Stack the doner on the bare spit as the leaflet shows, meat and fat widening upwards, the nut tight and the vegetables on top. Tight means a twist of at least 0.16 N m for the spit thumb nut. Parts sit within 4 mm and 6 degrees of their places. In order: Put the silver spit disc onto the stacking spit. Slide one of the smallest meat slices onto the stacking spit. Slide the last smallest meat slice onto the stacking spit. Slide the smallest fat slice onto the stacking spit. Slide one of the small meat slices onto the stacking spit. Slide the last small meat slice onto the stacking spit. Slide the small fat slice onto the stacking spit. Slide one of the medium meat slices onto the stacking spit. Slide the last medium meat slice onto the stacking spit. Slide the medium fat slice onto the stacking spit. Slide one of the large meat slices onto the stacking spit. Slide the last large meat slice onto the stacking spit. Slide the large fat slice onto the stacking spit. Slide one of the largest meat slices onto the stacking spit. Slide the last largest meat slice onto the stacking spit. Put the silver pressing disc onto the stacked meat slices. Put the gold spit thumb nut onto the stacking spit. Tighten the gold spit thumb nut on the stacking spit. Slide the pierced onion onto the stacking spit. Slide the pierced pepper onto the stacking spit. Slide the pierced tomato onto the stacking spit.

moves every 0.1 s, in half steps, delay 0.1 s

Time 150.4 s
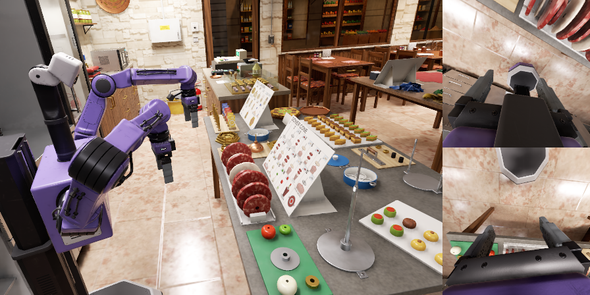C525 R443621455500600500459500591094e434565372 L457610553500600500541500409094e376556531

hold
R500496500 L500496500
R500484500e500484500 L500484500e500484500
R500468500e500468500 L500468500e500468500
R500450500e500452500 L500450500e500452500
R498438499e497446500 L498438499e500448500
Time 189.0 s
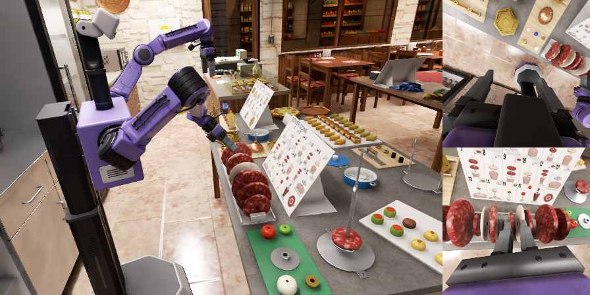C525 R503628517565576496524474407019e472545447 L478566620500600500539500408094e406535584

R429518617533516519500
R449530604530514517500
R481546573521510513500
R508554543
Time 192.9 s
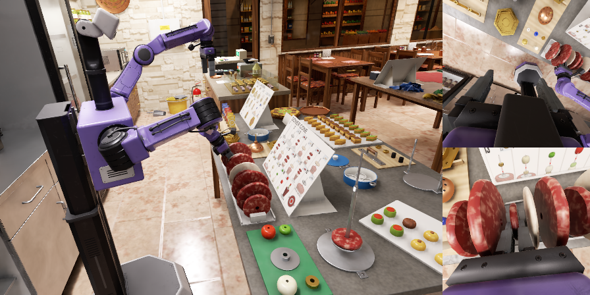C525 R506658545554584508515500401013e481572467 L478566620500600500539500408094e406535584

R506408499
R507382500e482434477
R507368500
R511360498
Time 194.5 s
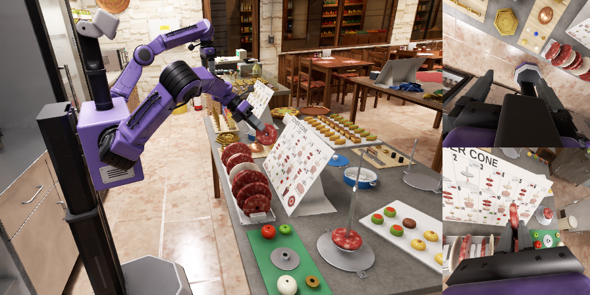C525 R534602501570567477524447419013e468540440 L478566620500600500539500408094e406535584

R571452376455488484500
R570452378455486484500
R571454379455486484500
R571452379456486482500
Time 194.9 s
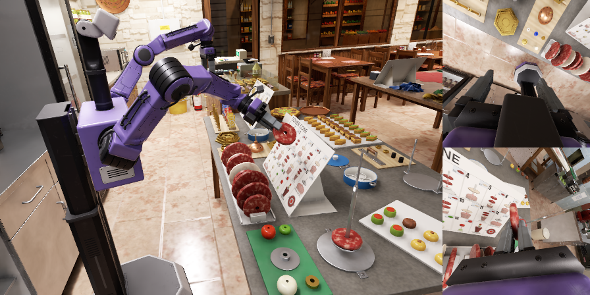C525 R548593477579551466524424440013e463536429 L478566620500600500539500408094e406535584

R571452379456488482500
R570452378456488482500e478492462
R570452378455488484500
R571454379456488485500
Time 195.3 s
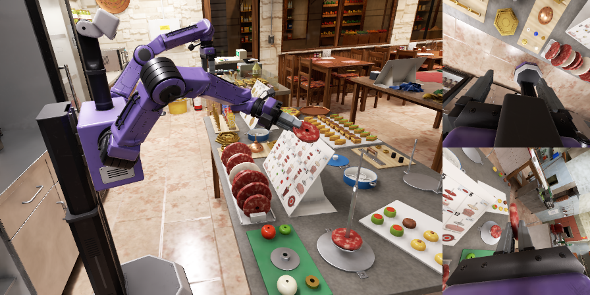C525 R559586459585536462520411460013e460535423 L478566620500600500539500408094e406535584

R570458380459488485500
R571466379463488486500
R570476378468490486500
R568486381473492490500
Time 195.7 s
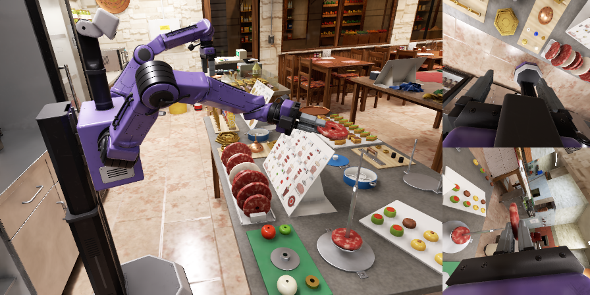C525 R571579439590520462514402483013e458536416 L478566620500600500539500408094e406535584

R562498389479494492500
R546516417485496494500
R529532447
R514534478496498499500
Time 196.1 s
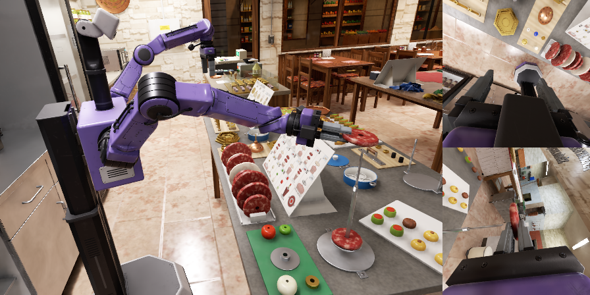C525 R581579421592511463510401495013e459541409 L478566620500600500539500408094e406535584

R505526494
R500512500
hold
R498502499
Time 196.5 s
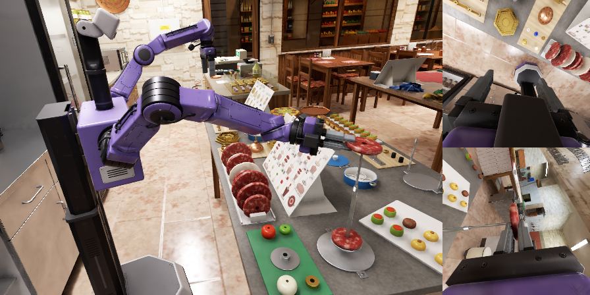C525 R582583420592511463510401496013e461544408 L478566620500600500539500408094e406535584

hold
hold
R500510500
R497520500500500497500
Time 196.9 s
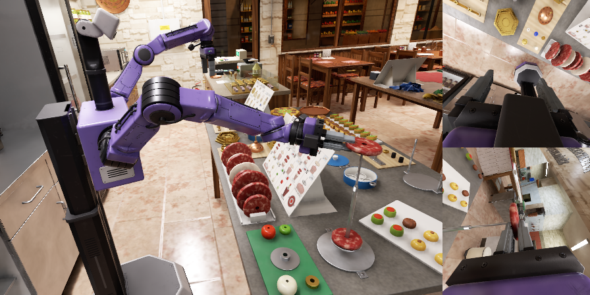C525 R582584420592511463510401496013e461544408 L478566620500600500539500408094e406535584

R498540499
R498556499
R501580498
R504596498
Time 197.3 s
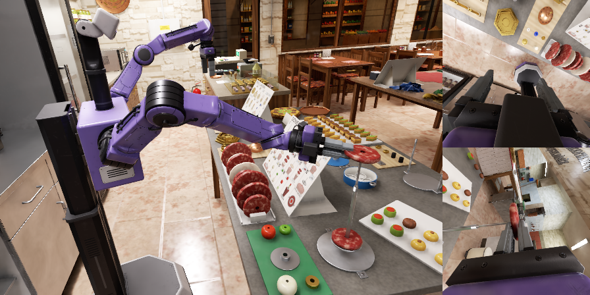C525 R582591419592510463509400496013e463546408 L478566620500600500539500408094e406535584

R506608499
R504608498
R501590498
R500568500
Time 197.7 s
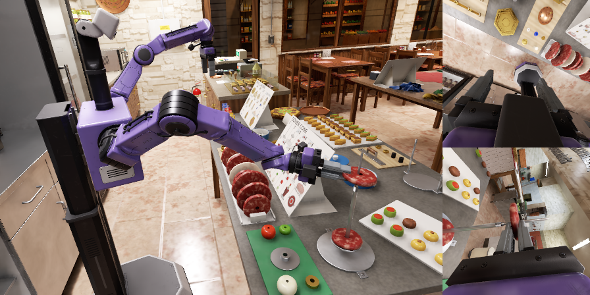C525 R583610419592510463509400496013e471554411 L478566620500600500539500408094e406535584

R500550500
R500544500
R498566499501500506500
R503574500
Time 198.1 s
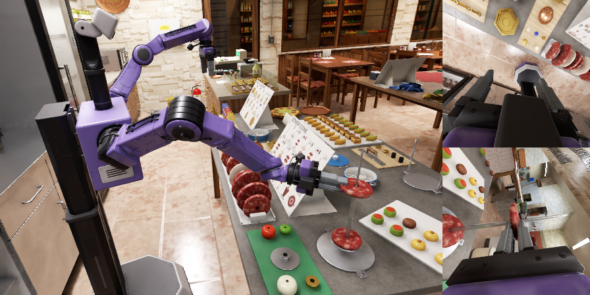C525 R582619420593509463509400496013e475558413 L477566620500600500539500408094e406535584

R498592499
R501610498
R501624498
R501626498
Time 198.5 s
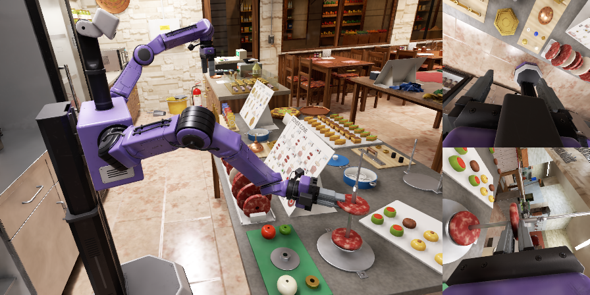C525 R582633420592510463509400496013e479565416 L478566620500600500539500408094e406535584

R501612498
R501592498
R501566498
R501548498500500500515
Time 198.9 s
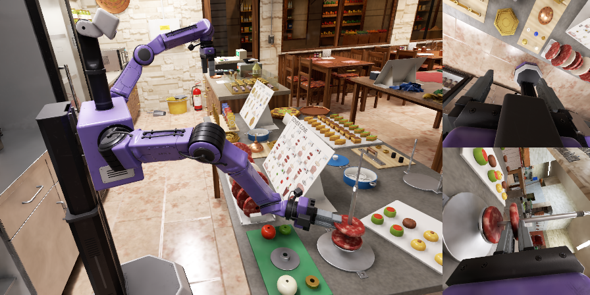C525 R582652419592510463509400496013e484578421 L478566620500600500539500408094e406535584

R501528498500500500506
hold
hold
R499498502
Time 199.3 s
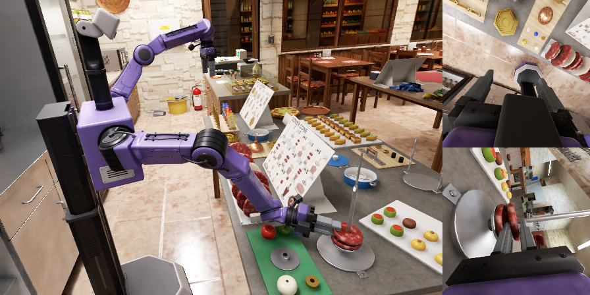C525 R582657419592510463509400496019e486583423 L478566620500600500538500408094e406535584

hold
hold
R485496507
R472492512
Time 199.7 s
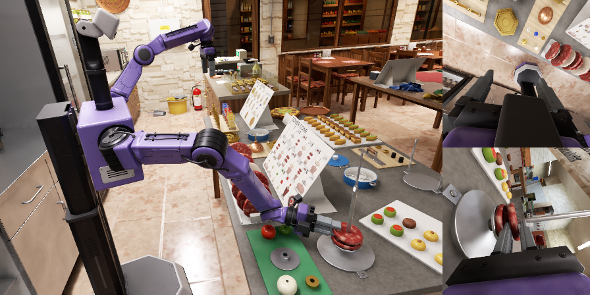C525 R582657419592510463509400496020e486583423 L478566620500600500539500408094e406535584

R457478521503500502500
R451460526506502502500
R455426531512504504500
R460398535516506505500
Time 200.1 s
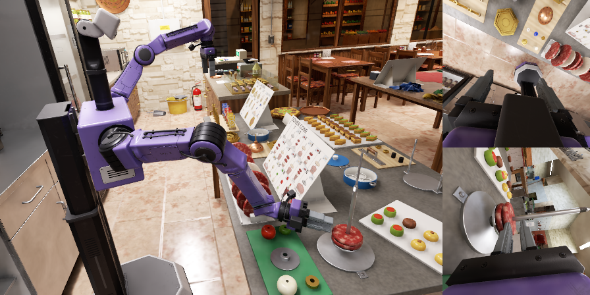C525 R574651423592513463511401493019e484574421 L478566620500600500539500408094e406535584

R467382538520506507500
R468380544524506508500
R460390555526508509500
R450404572530510510493
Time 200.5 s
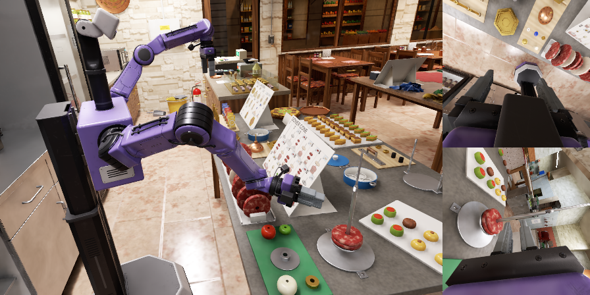C525 R569634429590520462514403482019e478562416 L478566620500600500539500408094e406535584

R437432590532510511500
R430456605533510512500
R426484614533510512500
R424500618532512514500
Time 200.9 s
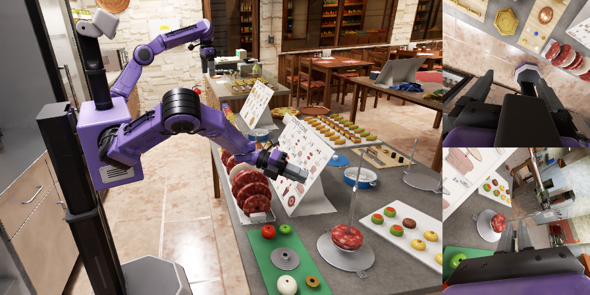C525 R557622447586535462519410461012e471551415 L478566620500600500539500408094e406535584

R422510619532512514500
R421510621535510513500
R421510621535510513500
R421510621535510513500
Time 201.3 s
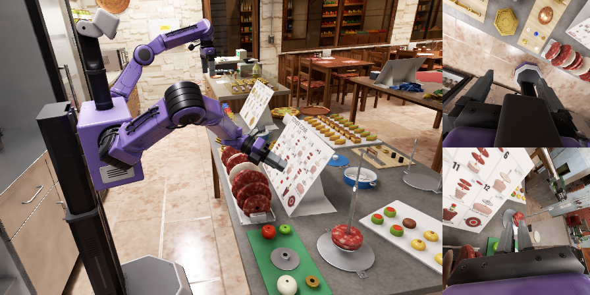C525 R545623465581546464522419445012e473550421 L478566620500600500539500408094e406535584

R421512621533510512500
R421512621533510512500
R421512621533510512500
R420510622535510513500
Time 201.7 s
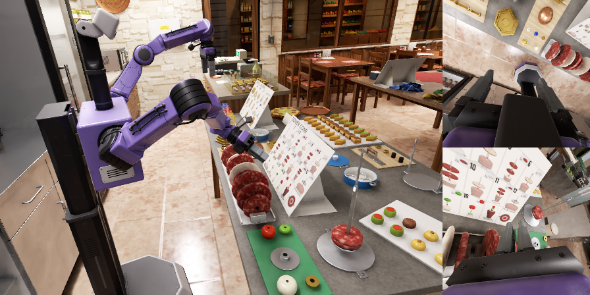C525 R532625485576558470523433429012e475550430 L478566620500600500539500408094e406535584

R420508622535510513500
R422508624535508513500
R420510622532508514500
R422510624535508513500
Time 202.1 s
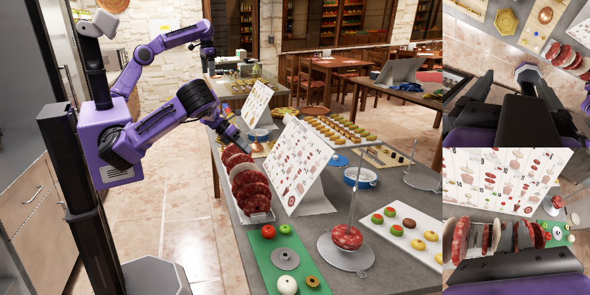C525 R519626506570569478523450416012e478552440 L478566620500600500539500408094e406535584

R420510622535510513500
R422508624535510513500
R419508624535510513500
R421508625535510513500
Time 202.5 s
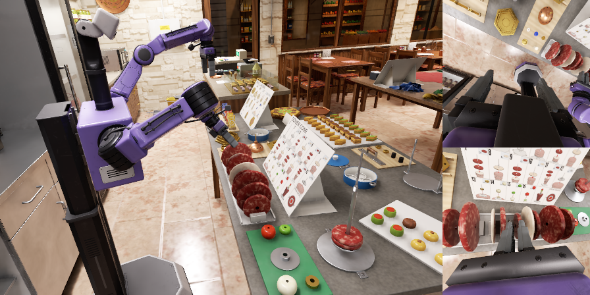C525 R505628526563577489521469407012e479556452 L478566620500600500539500408094e406535584

R421508625535510513500
R423508622533508512500
R437518613532508511500
R456532597527506510500
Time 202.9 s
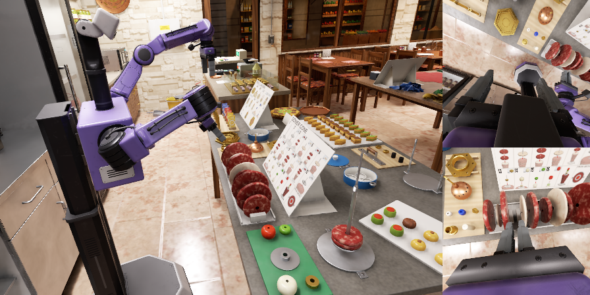C525 R492629547557582500517489402012e478562466 L478566620500600500539500408094e406535584

R488546568520504507500
R510552540
R520546517
R518534506
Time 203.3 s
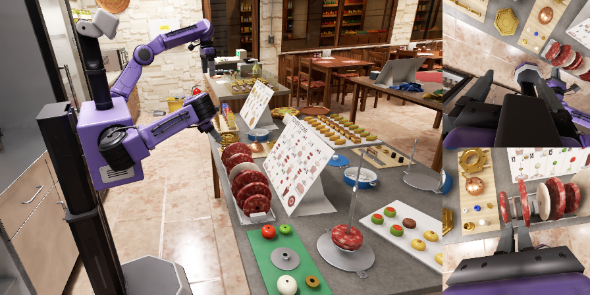C525 R490637558554584507514499401012e477571475 L478566620500600500539500408094e406535584

hold
R504506501
hold
hold
R506506502
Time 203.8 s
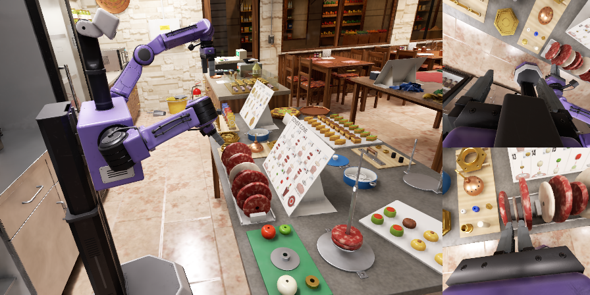C525 R491639559554584508515500401012e478572475 L478566620500600500539500408094e406535584

R512514504
R521528505
R528542506
R536556504
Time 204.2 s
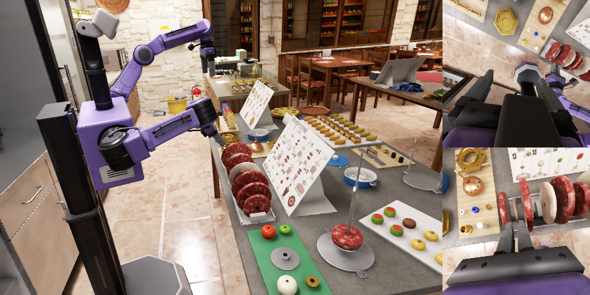C525 R494642559554584508515500401012e478575475 L478566620500600500539500408094e406535584

R541562505
R539562504
R536556504
R528544503
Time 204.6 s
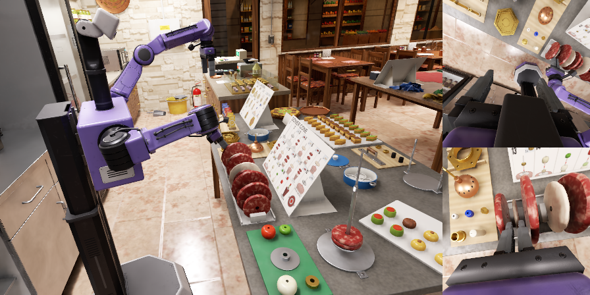C525 R500653560554584508515500401012e478582476 L478566620500600500539500408094e406535584

R520532503
R512518501
hold
hold
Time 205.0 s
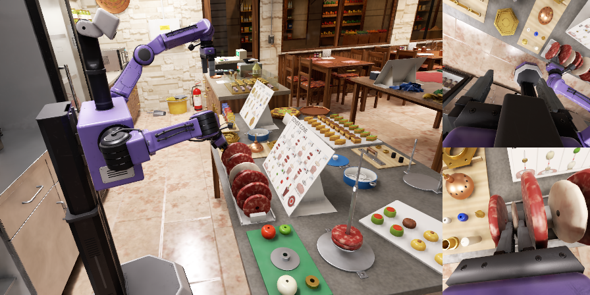C525 R504658561554584508515500401012e478585477 L478566620500600500539500408094e406535584

R500500500500502500487
hold
hold
hold
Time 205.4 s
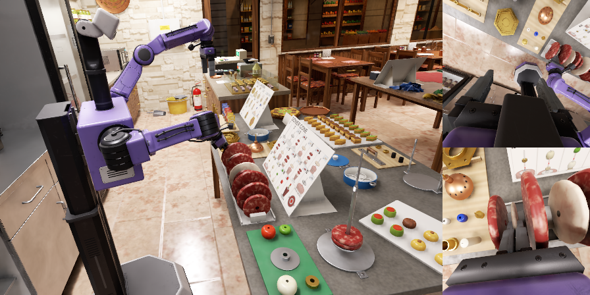C525 R504658561554584507514500401007e478585477 L478566620500600500539500408094e406535584

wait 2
R500484500
R500464500
R502432501
R503404500
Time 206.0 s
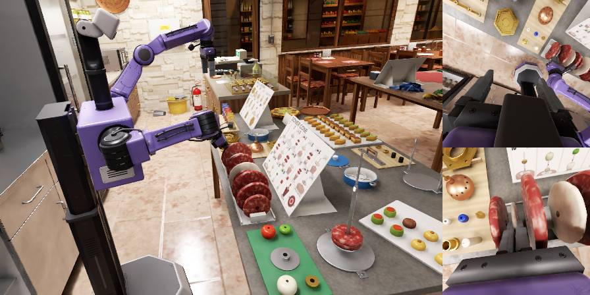C525 R504656561554584507514500401007e478584477 L478566620500600500539500408094e406535584

R504380501
R508366499
R511360498
R517362487496498499500
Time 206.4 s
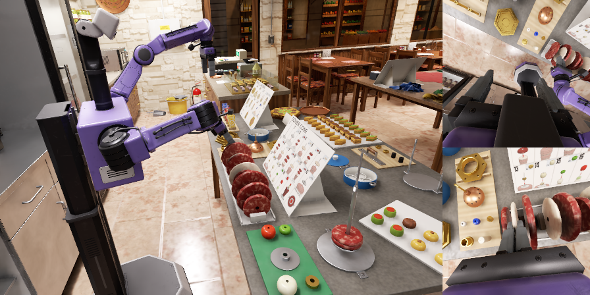C525 R505638561554584508514500401007e478574475 L478566620500600500539500408094e406535584

R531382458486496495500
R546406424476492492500
R558434394468490489500
R565450377464488488500
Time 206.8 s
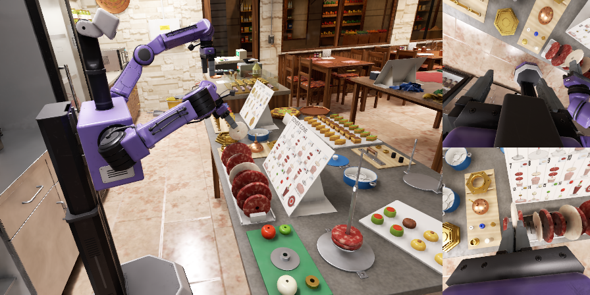C525 R511615553557582502517491402007e477560467 L478566620500600500539500408094e406535584

R566460370462488487500
R567462368459488488500
R566462370459490488500
R567462371459490488500
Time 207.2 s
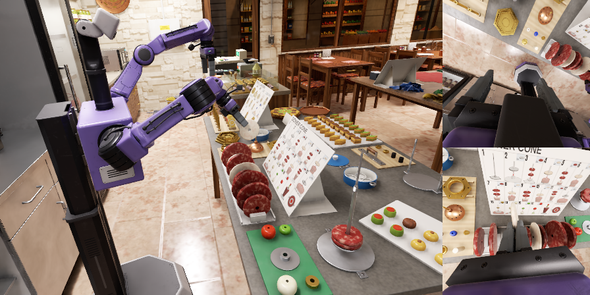C525 R520609534562578491522472407007e477554456 L478566620500600500538500408094e406535584

R567462371461488486500
R569460369461488486500
R569460369461488486500
R567460371459488488500
